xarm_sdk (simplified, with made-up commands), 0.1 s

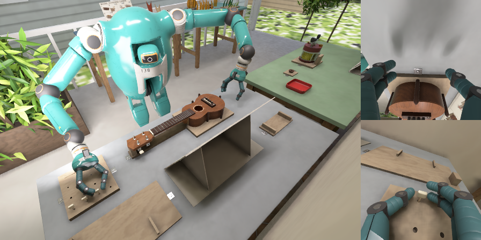R 573 -459 41, 94 5 -33, 17 -93 34, 21, tips 0 -20 145, 12 18 146, -12 19 146. L 427 344 57, 1 -28 -96, 100 5 -1, 89, tips 0 54 145, 12 -53 147, -12 -53 147. Base. Camera 995 -347 646, -63 38 -68, 54 84 -3
right.set_servo_cartesian([573.1, -459.4, 41.1, 134.5, -61.7, 52.3])
right.set_gripper_position(142)
right.move_thumb(0.0, -19.7, 145.2)
right.move_index(11.5, 18.1, 146.2)
right.move_middle(-11.5, 18.9, 146.5)
left.set_servo_cartesian([426.5, 343.7, 56.5, -179.5, 16.5, 93.0])
left.set_gripper_position(603)
left.move_thumb(0.0, 53.8, 145.3)
left.move_index(11.5, -52.9, 146.7)
left.move_middle(-11.5, -52.6, 146.6)
base.move(0.0, 0.0, 0.0)

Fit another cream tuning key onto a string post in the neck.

right.set_servo_cartesian([573.2, -459.5, 41.3, 134.5, -61.7, 52.3])
right.set_gripper_position(129)
right.move_thumb(0.0, -17.8, 145.2)
right.move_index(11.5, 16.1, 146.1)
right.move_middle(-11.5, 16.3, 146.4)
left.set_gripper_position(602)
left.move_index(11.5, -52.9, 146.9)
left.move_middle(-11.5, -53.0, 146.8)
base.move(0.0, -0.1, 0.0)
